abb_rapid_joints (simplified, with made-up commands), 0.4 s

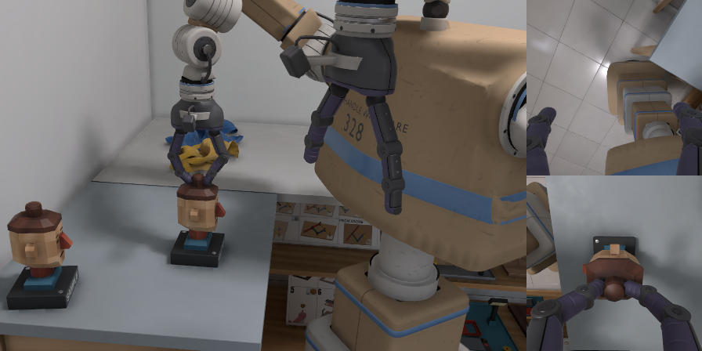R joints 136 29 -123 127 -60 24 -144, 322 -225 944, 0 0 -100, 84 -54 0, 18, tips 0 -18 146, 0 17 146. L joints 146 24 -99 112 -84 50 -92, 298 179 1098, 0 0 -100, 0 -100 0, 126, tips 0 75 146, 0 -74 147. Torso joints 437. Base. Camera 623 589 1299, -44 -82 -37, -89 46 4
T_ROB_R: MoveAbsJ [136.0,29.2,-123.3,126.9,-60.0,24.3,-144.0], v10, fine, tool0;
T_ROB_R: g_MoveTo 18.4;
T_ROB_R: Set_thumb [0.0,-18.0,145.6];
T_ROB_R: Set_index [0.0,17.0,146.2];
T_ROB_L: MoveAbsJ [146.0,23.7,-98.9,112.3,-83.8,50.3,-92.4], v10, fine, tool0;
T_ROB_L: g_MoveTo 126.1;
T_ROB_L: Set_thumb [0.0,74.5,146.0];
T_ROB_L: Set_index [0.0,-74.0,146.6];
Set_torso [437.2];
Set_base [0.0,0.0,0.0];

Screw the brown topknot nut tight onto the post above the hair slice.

T_ROB_R: MoveAbsJ [134.5,30.1,-120.7,126.9,-62.5,24.1,-91.6], v30, fine, tool0;
T_ROB_R: g_MoveTo 3.8;
T_ROB_R: Set_thumb [0.0,-1.6,139.2];
T_ROB_R: Set_index [0.0,-5.8,136.5];
T_ROB_L: MoveAbsJ [146.0,23.8,-98.8,112.5,-83.7,50.3,-92.3], v10, fine, tool0;
